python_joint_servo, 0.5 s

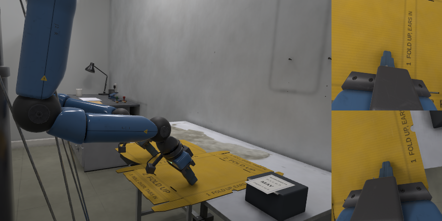R joints -2 -17 101 -2 -48 3, 450 -206 741, 59 0 -81, 0 -100 0, 0. L joints -32 -14 95 -30 -47 46, 451 80 741, 69 0 -73, 1 -100 0, 0. Torso joints 684. Base. Camera -4 -827 1087, 48 86 -15, 88 -48 4
right.servo_j([-0.042, -0.301, 1.766, -0.036, -0.834, 0.057])
right.gripper.move(0.000)
left.servo_j([-0.554, -0.240, 1.663, -0.519, -0.821, 0.800])
left.gripper.move(0.000)
torso.move(0.684)
base.move(0.000, 0.000, 0.000)

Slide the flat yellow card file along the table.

right.servo_j([-0.052, -0.314, 1.851, -0.042, -0.924, 0.066])
left.servo_j([-0.542, -0.262, 1.753, -0.455, -0.890, 0.725])
